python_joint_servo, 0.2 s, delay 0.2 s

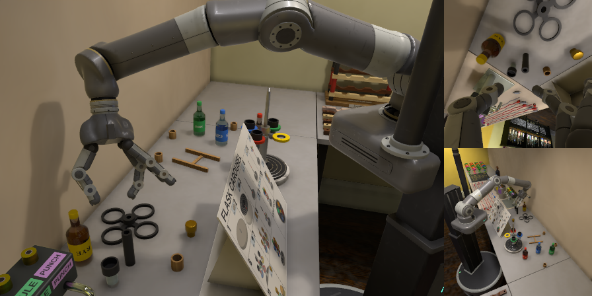R joints -83 66 -31 53 24 95 110, 201 707 199, -40 6 -92, 3 -100 -8, 57, tips 0 -41 176, 30 124 157, 0 40 178, -30 125 157. Torso joints 839. Base. Camera -480 758 660, 80 -37 -47, -40 -91 3
arm.servo_j([-1.457, 1.157, -0.549, 0.917, 0.425, 1.651, 1.916])
arm.gripper.move(0.057)
arm.move_thumb(0.000, -0.041, 0.176)
arm.move_index(0.030, 0.124, 0.157)
arm.move_middle(0.000, 0.040, 0.178)
arm.move_ring(-0.030, 0.125, 0.157)
torso.move(0.839)
base.move(0.000, 0.000, 0.000)

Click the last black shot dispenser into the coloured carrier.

arm.servo_j([-1.494, 1.284, -0.538, 0.863, 0.595, 1.565, 2.226])
arm.gripper.move(0.058)
arm.move_thumb(0.000, -0.042, 0.176)
arm.move_index(0.030, 0.124, 0.158)
arm.move_ring(-0.030, 0.124, 0.157)
